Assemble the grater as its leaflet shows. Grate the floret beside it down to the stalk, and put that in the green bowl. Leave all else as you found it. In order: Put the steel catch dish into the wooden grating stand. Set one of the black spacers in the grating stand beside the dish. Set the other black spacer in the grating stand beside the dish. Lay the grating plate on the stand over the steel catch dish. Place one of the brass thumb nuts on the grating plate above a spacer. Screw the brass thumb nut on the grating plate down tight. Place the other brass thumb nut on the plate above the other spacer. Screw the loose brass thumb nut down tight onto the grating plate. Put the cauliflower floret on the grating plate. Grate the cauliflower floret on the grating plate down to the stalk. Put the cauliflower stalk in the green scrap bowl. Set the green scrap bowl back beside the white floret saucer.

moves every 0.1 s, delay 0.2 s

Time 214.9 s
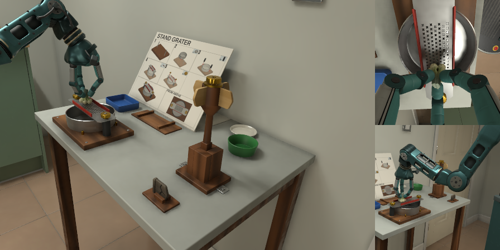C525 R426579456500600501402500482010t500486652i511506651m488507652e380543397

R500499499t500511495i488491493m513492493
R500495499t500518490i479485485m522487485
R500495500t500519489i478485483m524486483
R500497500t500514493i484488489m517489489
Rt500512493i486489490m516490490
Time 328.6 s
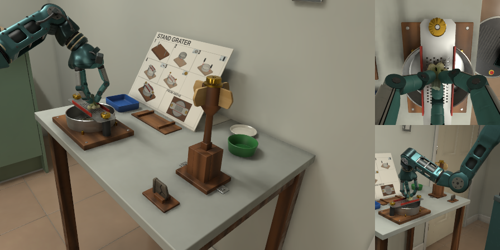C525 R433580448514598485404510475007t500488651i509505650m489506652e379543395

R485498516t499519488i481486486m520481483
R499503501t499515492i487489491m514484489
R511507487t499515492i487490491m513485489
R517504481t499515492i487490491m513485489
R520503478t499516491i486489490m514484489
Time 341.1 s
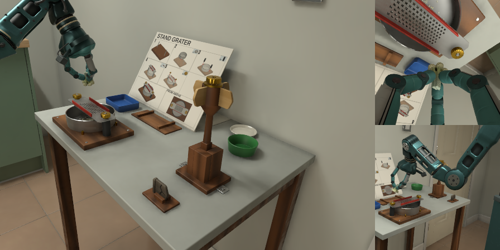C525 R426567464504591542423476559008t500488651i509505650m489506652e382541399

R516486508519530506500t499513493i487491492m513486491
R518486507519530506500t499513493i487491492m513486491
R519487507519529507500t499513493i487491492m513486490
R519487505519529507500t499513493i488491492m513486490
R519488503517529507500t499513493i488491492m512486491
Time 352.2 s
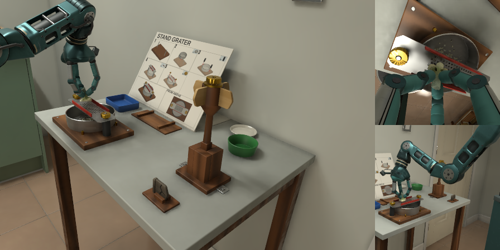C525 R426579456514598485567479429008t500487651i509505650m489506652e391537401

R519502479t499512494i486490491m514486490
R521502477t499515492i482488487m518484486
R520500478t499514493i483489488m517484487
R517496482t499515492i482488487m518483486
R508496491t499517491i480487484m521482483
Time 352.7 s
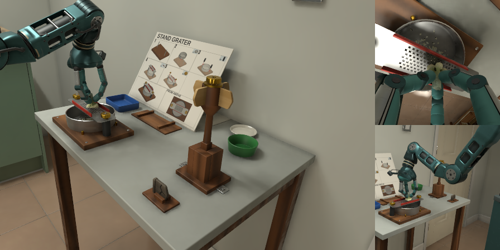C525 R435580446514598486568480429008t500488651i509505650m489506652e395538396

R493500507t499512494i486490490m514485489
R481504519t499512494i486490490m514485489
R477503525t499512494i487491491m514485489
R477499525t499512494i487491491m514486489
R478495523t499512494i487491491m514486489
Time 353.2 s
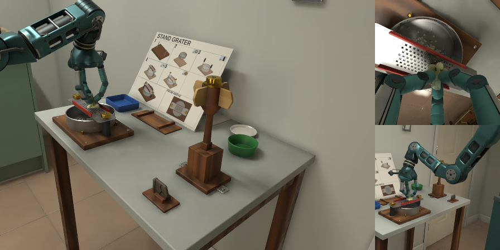C525 R433580448514598485567480429008t500488651i509505650m489506652e394538397

R486497514t499512494i487491491m514486489
R500503501t499512494i487491491m514486489
R511507488t499512494i487491491m514486489
R517505482t499512494i487491491m514486489
R519502479t499512494i486490490m515485489
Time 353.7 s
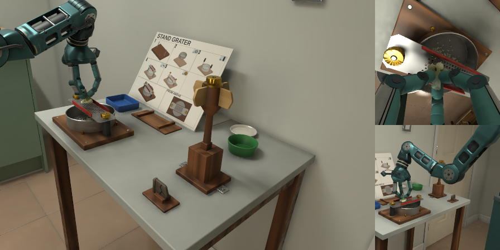C525 R427580455514598485567479429008t500488651i509505650m489506652e391538401

R521503477t499514492i482488487m518484486
R520500478t499512493i485490489m515485488
R517494482t499512494i486490491m514486489
R507494492t499514493i483489488m517484487
R493500507t499517491i480487485m521482483
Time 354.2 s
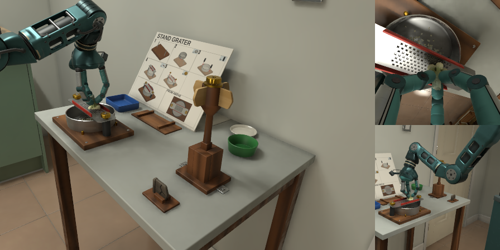C525 R437580444514598485567480429008t500488651i509505650m489506652e395538396

R482504520t499516491i481488486m519483484
R477503525t499512494i485490490m515485489
R477499525t499512494i486490490m515485489
R478495523t499512494i486490491m515485489
R486497514t499512494i486490491m514485489
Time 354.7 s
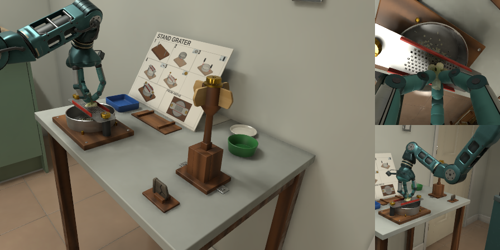C525 R430580451514598485567479429007t500488651i509505650m489506652e393538398

R499503501t499512494i487491491m514486489
R511507488t499511494i487491491m514486489
R517505482t499511494i487491491m514486490
R520502479t499512494i486490490m515485489
R521503477t499514492i483488487m518484486
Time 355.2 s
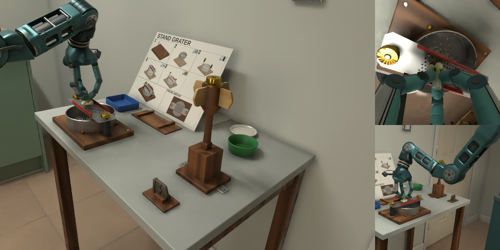C525 R428580453514598485567480429008t500488651i509505650m489506652e392538400

R520500478t499517490i479487484m522482482
R518497480t499518490i478486482m523481480
R508497491t499519489i477485481m525480479
R494501507t499518490i479486484m522481482
R482504519t499517491i481487485m521482483
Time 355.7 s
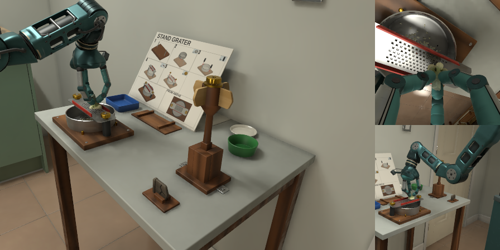C525 R437579443514598486567480429007t500488651i509505650m489506651e396538395

R476502525t499513493i484489489m517484487
R476498525t499513493i484489489m517484487
R478495524t499513493i484489489m517484487
R487497514t499513493i484489489m517484487
R500504500t499513493i484489489m517484487
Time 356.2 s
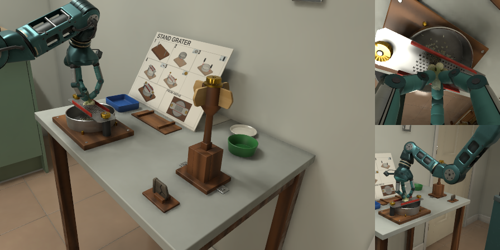C525 R427579454514598485567479429007t500488651i509505650m489506652e392538400

R511507488t499513493i485490489m517484487
R517505482t499513493i485490489m517484487
R519501479t499514493i483489488m518484486
R520500479t499513493i485490489m516484487
R518497480t499513493i485490489m516484487
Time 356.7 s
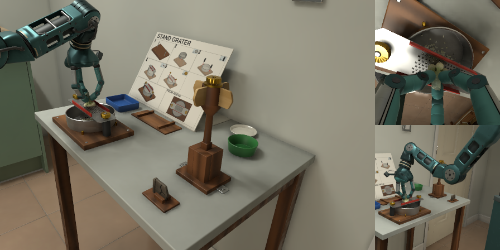C525 R430581451514598485567480429007t500488651i509505650m489506652e392538399

R516493483t499513494i485490490m516484488
R507495492t499515492i482488487m519483485
R494501507t499517490i480487485m522482482
R482505520t499516491i482488487m520483484
R477503525t499512494i486491491m515485488
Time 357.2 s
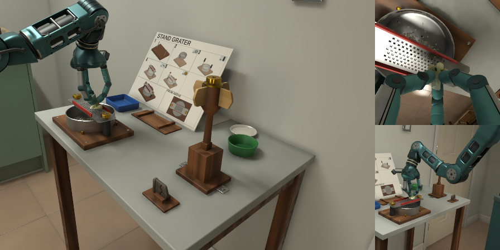C525 R436579444514598485567480429007t500488651i509505650m489506652e395538396

R476499525t499512494i486491491m515485488
R477495524t499512494i486491491m515485489
R483494518t499512494i487491491m515485489
R492496509t499512494i487491491m515485489
Rt499512494i487491492m515485489
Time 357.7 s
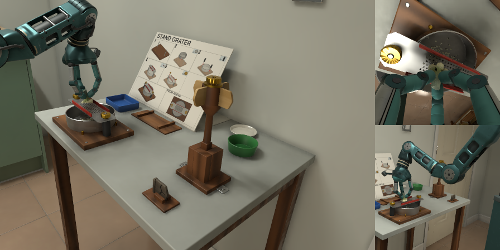C525 R426579455514598485567479429008t500487651i509505650m489506652e392538400

Rt499512494i487491492m514485489
Rt499512494i488491492m514486489
Rt499511494i488492492m514486490
R501501499t499511494i488492492m514486490
R505505494t499511494i488492492m513486490
R511508488t499511494i489492492m513486490
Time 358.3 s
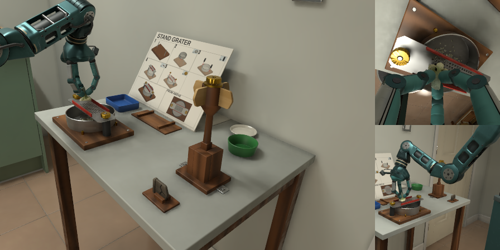C525 R425579457514598485567479429008t500487651i509505650m489506652e391537402

R515507483t499511495i489492493m513486490
R518503481t499511495i489492493m513486490
R519502479t499513493i485490489m517484487
R520502478t499515492i482488487m519483485
R519499480t499516491i481487486m521482484
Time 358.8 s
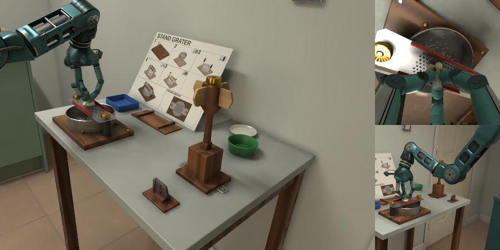C525 R431580450514598486567480429008t500488651i509505650m489506652e393538398

R515496483t499516491i480487485m521482483
R502499498t499517490i479487485m522481482
R487504513t499517490i480487485m522481482
R478504523t499512494i486491491m516485488
R476501526t499511494i487491491m515485488
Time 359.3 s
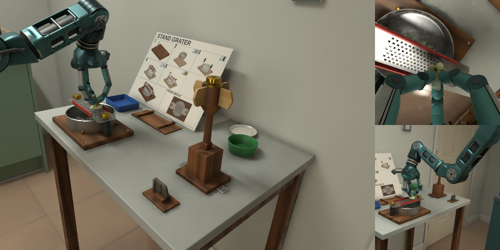C525 R437579444514598486567480429007t500488651i509505650m489506652e395538396

R477497525t499511494i487491492m515485489
R480496521t499514492i485490489m517484487
R493500508t499512494i487491492m515485489
R505506494t499512494i487491492m514485489
R514507483t499512494i487491492m514485489
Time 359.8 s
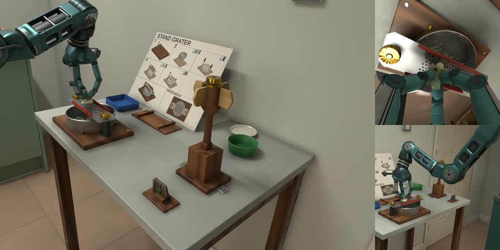C525 R426579456514598485567479429007t500488651i509505650m489506652e391537401

R518503480t499511494i487491491m514486489
R521503477t499512494i484490489m516484487
R521503478t499515492i482489487m519483485
R520500479t499517491i479487484m522481482
R514496484t499518489i479486483m523481481
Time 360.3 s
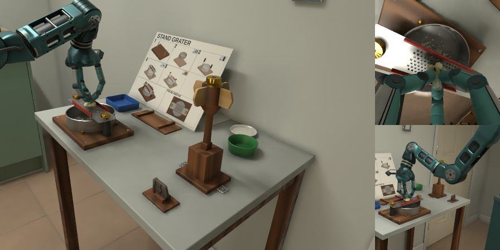C525 R433580448514598486567480429007t500488651i509505650m489506651e394538397

R502499498t499519489i478486483m523481481
R488503513t499516491i481488486m520482484
R478504523t499512494i486491490m516485488
R476501525t499512494i486491490m516484488
R477496524t499513494i485490490m516484488
